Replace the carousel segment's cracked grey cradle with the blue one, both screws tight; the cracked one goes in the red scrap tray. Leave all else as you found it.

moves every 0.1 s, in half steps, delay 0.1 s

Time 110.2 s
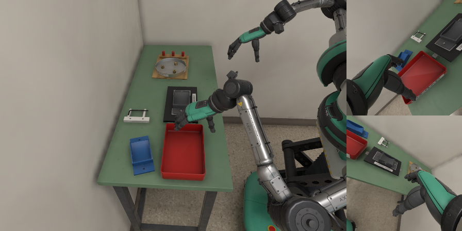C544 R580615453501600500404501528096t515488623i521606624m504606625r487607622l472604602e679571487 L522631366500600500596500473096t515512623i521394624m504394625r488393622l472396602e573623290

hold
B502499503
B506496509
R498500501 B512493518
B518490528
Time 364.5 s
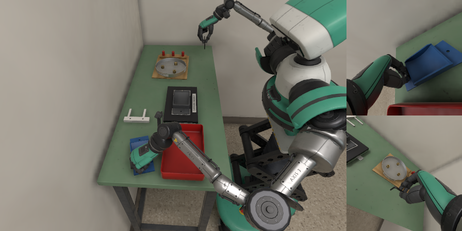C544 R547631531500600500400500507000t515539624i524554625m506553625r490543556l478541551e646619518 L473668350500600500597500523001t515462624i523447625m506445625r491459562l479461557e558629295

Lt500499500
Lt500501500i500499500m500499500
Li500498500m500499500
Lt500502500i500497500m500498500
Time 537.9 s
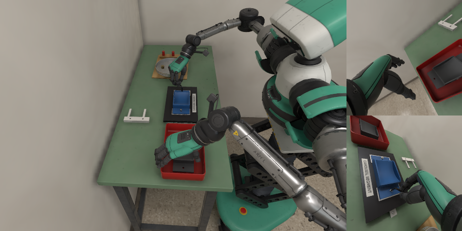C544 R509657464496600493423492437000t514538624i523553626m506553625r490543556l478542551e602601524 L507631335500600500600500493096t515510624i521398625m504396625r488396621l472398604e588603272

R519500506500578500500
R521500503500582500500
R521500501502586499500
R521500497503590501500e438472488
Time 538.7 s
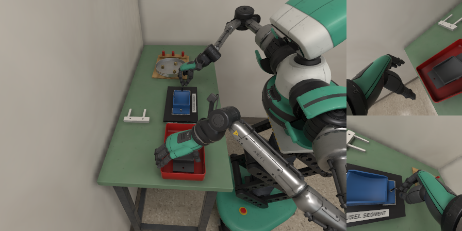C544 R517657465491600501417492555000t515538624i523553626m507554625r490543556l478542551e590596521 L507631335500600500600500493096t515510624i521398625m504396625r488396621l472398604e588603272

R511500481501588497500
R507498483504568498500e424484439
R506500488503548496500e451480455
R504500494501524497500e476482474
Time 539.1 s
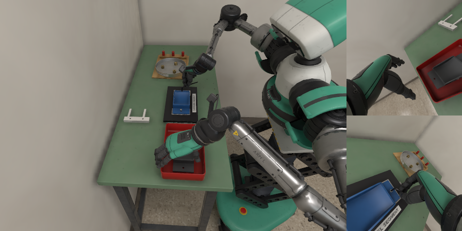C544 R520657461493600506463492593000t515538624i523553626m507554625r490543556l478542551e571592508 L507631335500600500600500493096t515510624i521398625m504396625r488396621l472398604e588603272

hold
hold
hold
hold
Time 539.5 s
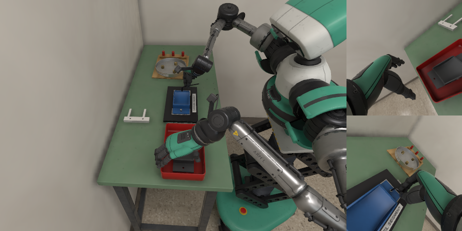C544 R520657461495600507473492596000t515538624i523553626m507554625r490543556l478542551e568590505 L507631335500600500600500493096t515510624i521398625m504396625r488396621l472398604e588603272

hold
R501498502
R501496502
R502492499e499486498
R502488499e502482495
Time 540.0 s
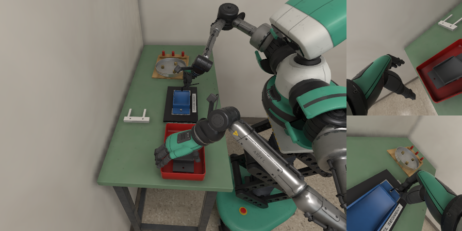C544 R520657461495600507473492596000t515538624i523553626m507554625r490543556l478542551e568589505 L507631335500600500600500493096t515510624i521398625m504396625r488396621l472398604e588603272

R501488502500498500500e505480497
R498490505500480500500
R496490511501454502500
R492490520501422502500
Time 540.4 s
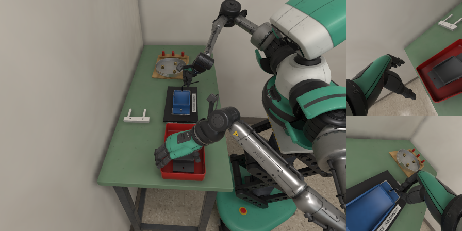C544 R520654461494600506463492593000t515538624i523553626m507554625r490543556l478542551e570586506 L507631335500600500600500493096t515510624i521398625m504396625r488396621l472398604e588603272

R487494524500398500500
R484494521501390502500
R482494518501390502500
R478492510499396503500
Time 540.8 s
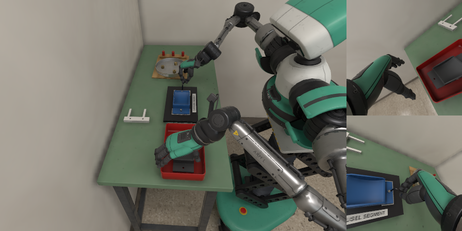C544 R517653465493600501410493544000t515538624i523553626m507554625r490543556l478542551e591593520 L507631335500600500600500493096t515510624i521398625m504396625r488396621l472398604e588603272

R478494506499404503500
R479496503499410503500
R481496498499416503500
R482496495499418503500
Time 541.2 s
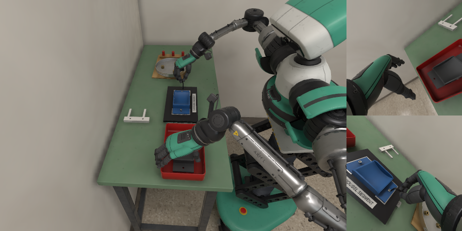C544 R513653466494600496403493475000t515538624i523553626m507554625r490543556l478542551e607601525 L507631335500600500600500493096t515510624i521398625m504396625r488396621l472398604e588603272

R482496495498420501500
R485498492498420501500
R485498487498418501500
R487498482498408501500
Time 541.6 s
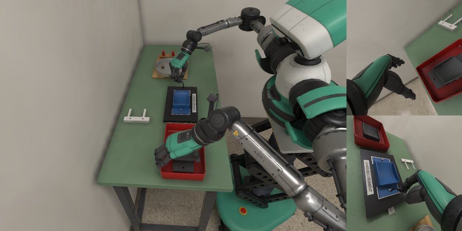C544 R509653465497600493435493425000t515538624i523553626m507554625r490543556l478542551e602600524 L507631335500600500600500493096t515510624i521398625m504396625r488396621l472398604e588603272

R490498476498394501500
R498500472498386501500
R501500470500382500500
R508500471500382500500
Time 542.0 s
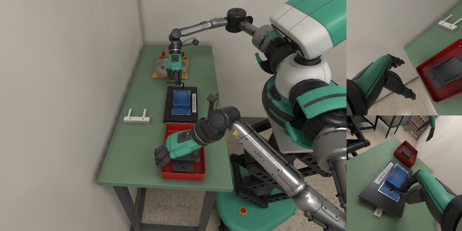C544 R508652460503600492507492401000t515538624i523553626m507554625r490543556l478542551e582598517 L507631335500600500600500493096t515510624i521398625m504396625r488396621l472398604e588603272

R515500475502384499500e410498424
R521500479503384501500e420488421
R525500483503382501500e438484428
R523500489503400501500e458488445
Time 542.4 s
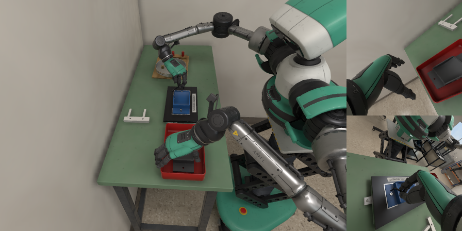C544 R512652455507600496581492441000t515538624i523553626m507554625r490543556l478542551e562598502 L506631335500600500600500493096t515510624i521398625m504396625r488396621l472398604e588603272

R518500496504430500500t502517494i499492497m499493497e477490467
R511500499504460500500
R505500502502484499500
hold
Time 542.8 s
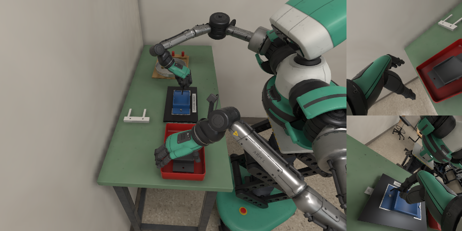C544 R515652454508600501598492483000t515539624i524553626m507554625r490543556l478542551e556596494 L507631335500600500600500493096t515510624i521398625m504396625r488396621l472398604e588603272

R500500500502500499500
hold
hold
hold
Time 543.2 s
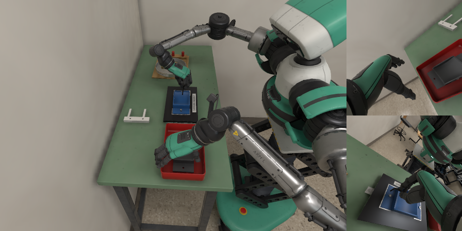C544 R515652454509600501598492483000t515539624i524553626m507554625r490543556l478542551e556596493 L507631335500600500600500493096t515510624i521398625m504396625r488396621l472398604e588603272

R491508495497502499500
R484518490494502496500
R487516491
R493510495497502499500
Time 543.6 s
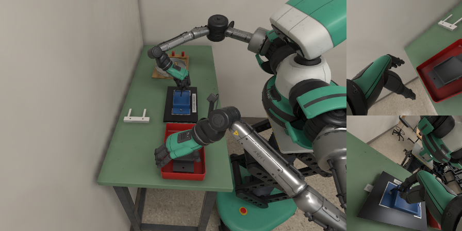C544 R513655452510599499598489483000t515539624i524553626m507554625r490543556l478542551e555597492 L507631335500600500600500493096t515510624i521398625m504396625r488396621l472398604e588603272

R496502497
hold
hold
hold
hold
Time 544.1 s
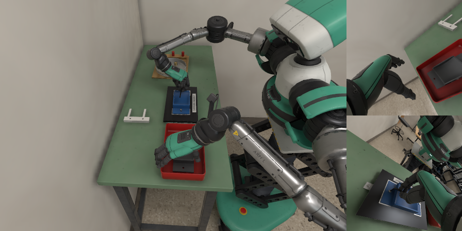C544 R512656452510599498598489482000t515539624i524553626m507554625r490543556l478542551e554598491 L507631335500600500600500493096t515510624i521398625m504396625r488396621l472398604e588603272

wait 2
R502502499
R502504499
R502504499
R502502499500498500500
R502502499500494500500
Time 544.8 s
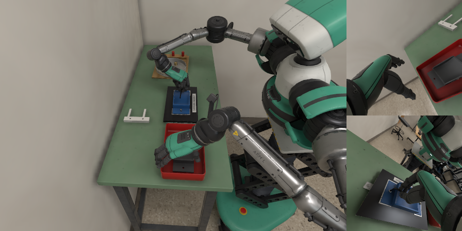C544 R512656452510599498598489482000t515539624i524553626m507554625r490543556l478542551e554599491 L507631335500600500600500493096t515510624i521398625m504396625r488396621l472398604e588603272

R501500497500492500500
R499500498499500498500
R500500500499508498500
R503502501500496500500
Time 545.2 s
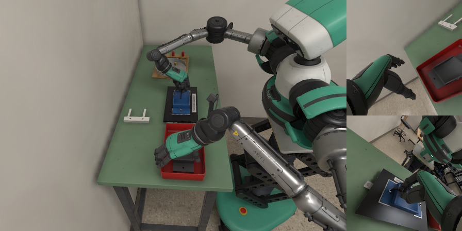C544 R512656451511599498598489484000t515539624i524553626m507554625r490543556l478542551e553599490 L507631335500600500600500493096t515510624i521398625m504396625r488396621l472398604e588603272

R504502500501482502500
R500500500500498500500
R496500500500518500500
R500500500500506500500e500494500
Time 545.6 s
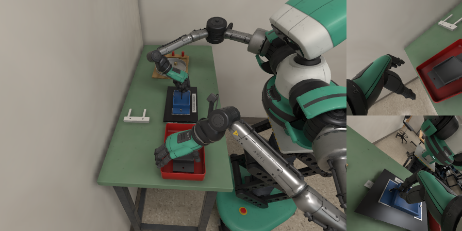C544 R513657451511599499599489487000t515539624i524553626m507554625r490543556l478542551e553599490 L507631335500600500600500493096t515510624i521398625m504396625r488396621l472398604e588603272

R504500500500486500500
R503500501500494500500
R498500501500512500500
R495498503500522500500
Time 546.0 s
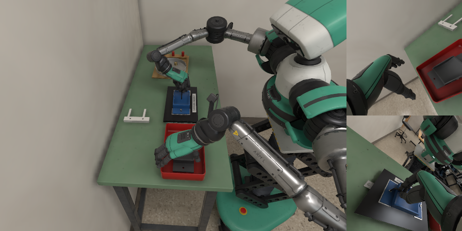C544 R513657451511599499599489487000t515539624i524553626m507554625r490543556l478542551e553599490 L507631335500600500600500493096t515510624i521398625m504396625r488396621l472398604e588603272

R495498503500524500500
R496500502498518501500
hold
hold
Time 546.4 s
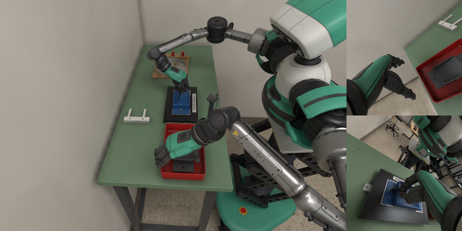C544 R512657452510599497595489472000t515539624i524553626m507554625r490543556l478542551e555600492 L507631335500600500600500493096t515510624i521398625m504396625r488396621l472398604e588603272

Rt504516494m499491496
hold
hold
R503500501500490500500
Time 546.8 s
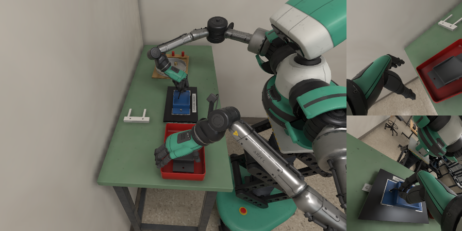C544 R512657452510599496595489472000t515539624i524553626m506554626r490543556l478542551e555600492 L507631335500600500600500493096t515510624i521398625m504396625r488396621l472398604e588603272

R504500500500482500500
R504502498502484499500
hold
R499500503500508500500
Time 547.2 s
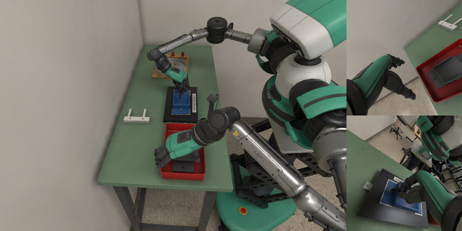C544 R512657451511599498597489480000t515539624i524553626m506554626r490543556l478542551e554600491 L507631335500600500600500493096t515510624i521398625m504396625r488396621l472398604e588603272

R497500504500520500500
R496500502500516500500e502494504
hold
hold
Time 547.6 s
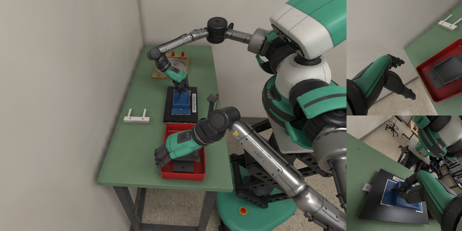C544 R512657452510599497595489472000t515539624i524553626m506554626r490543556l478542551e554599491 L507631335500600500600500493096t515510624i521398625m504396625r488396621l472398604e588603272

hold
R495500504498526501500
R492500506498548501500
R490500507499548498500
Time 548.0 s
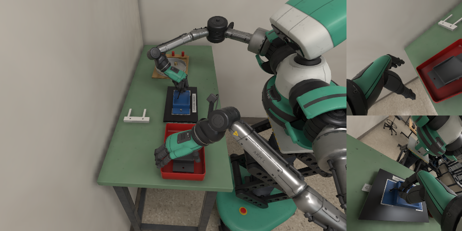C544 R511657452510599496593489465000t515539624i524553626m506554626r490543556l478542551e555599493 L507631335500600500600500493096t515510624i521398625m504396625r488396621l472398604e588603272

R492500506499536498500
R497500504500522500500
hold
hold
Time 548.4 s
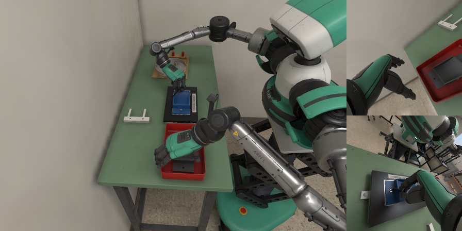C544 R509657453509599494580489441000t515539624i524553626m506554626r490543556l478542551e558601497 L507631335500600500600500493096t515510624i521398625m504396625r488396621l472398604e588603272

R495500504500524500500e511494514
R491500509500548500500
R494500510497548499500
R497500508497538499500
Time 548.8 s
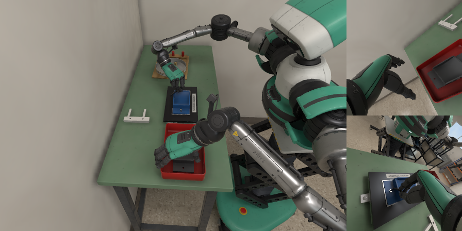C544 R508657453507599493569490428000t515539624i524553626m506554626r490543556l478542551e561600501 L506631335500600500600500493096t515510624i521398625m504396625r488396621l472398604e588603272

R498500505500522500500
hold
hold
hold
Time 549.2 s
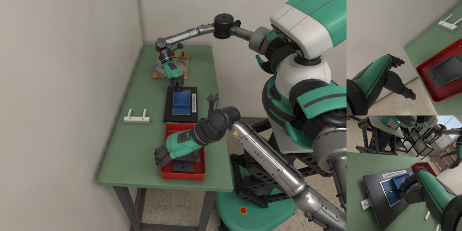C544 R508657454506599491555489417000t515539624i524553626m506554626r490543556l478542551e565600505 L507631335500600500600500493096t515510624i521398625m504396625r488396621l472398604e588603272

hold
R498500505500526500500
R496500511500548500500e540496536
R498498514498548501500e542496537
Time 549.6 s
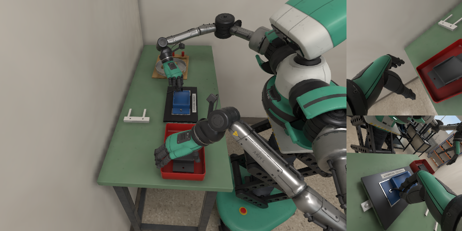C544 R507657455505599491544489411000t515539624i524553626m506554626r490543556l478542551e566601506 L506631335500600500600500493096t515510624i521398625m504396625r488396621l472398604e588603272

R498498510498538501500e533496526
R500500504498522501500e521500516
Rt503516494m499491495
hold
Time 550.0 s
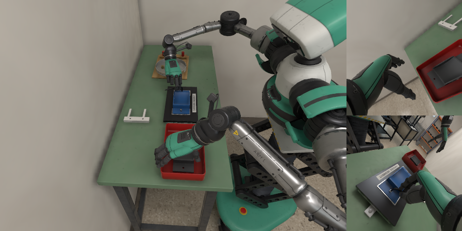C544 R507657457502599489523489403000t515539624i524553626m506554626r490543556l478542551e573600512 L507631335500600500600500493096t515510624i521398625m504396625r488396621l472398604e588603272

hold
hold
hold
R501500506499526498500
